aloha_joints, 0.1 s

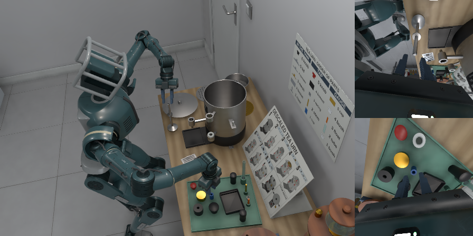R joints 109 50 -124 92 -78 70 -104, 496 -300 81, 0 0 -100, 63 78 0, 27. L joints 112 70 -96 135 120 -73 -36, 296 159 215, -6 -43 -90, 99 -17 1, 32. Torso joints 333. Base. Camera 518 -1146 1432, -10 69 -71, 99 2 -11
[1.952, 1.217, -1.682, 2.356, 2.091, -1.272, -0.627, 0.29, 1.896, 0.865, -2.162, 1.606, -1.367, 1.229, -1.821, 0.25, 0.333, 0.000, 0.000, 0.000]

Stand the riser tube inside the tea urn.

[1.916, 1.223, -1.701, 2.370, 2.045, -1.244, -0.632, 0.29, 1.897, 0.865, -2.162, 1.606, -1.366, 1.229, -1.821, 0.25, 0.333, 0.000, 0.000, 0.000]
